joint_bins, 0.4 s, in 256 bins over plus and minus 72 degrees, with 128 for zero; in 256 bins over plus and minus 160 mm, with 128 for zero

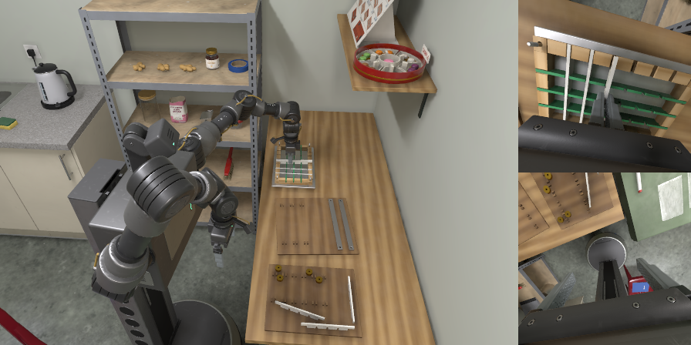R joints 154 2 -115 134 -29 32 -134, 289 -40 331, 0 0 -100, 0 -100 0, 110. L joints 97 79 -120 63 -68 12 84, 374 742 64, 3 1 -100, -14 99 0, 4. Torso joints 740. Base. Camera 550 -721 1268, -17 73 -66, 98 22 -1

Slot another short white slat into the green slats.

128 128 128 128 128 128 128 255 124 128 128 128 132 129 129 0 128 128 128 128
